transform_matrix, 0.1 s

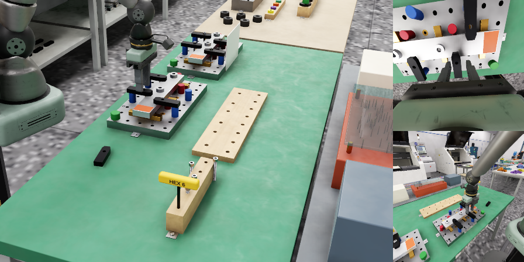R 287 -258 912, 0 0 -100, -95 -32 0, 36. Base. Camera -694 -1235 1547, 68 53 -50, 63 -78 3
matrix: 0.318 -0.948 0.002 0.287 -0.948 -0.318 0.000 -0.258 0.000 -0.002 -1.000 0.912; gripper: 0.036
base: 0.000 0.000 0.000

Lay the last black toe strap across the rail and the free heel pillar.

matrix: 0.148 -0.989 0.002 0.254 -0.989 -0.148 0.000 -0.271 0.000 -0.002 -1.000 0.918
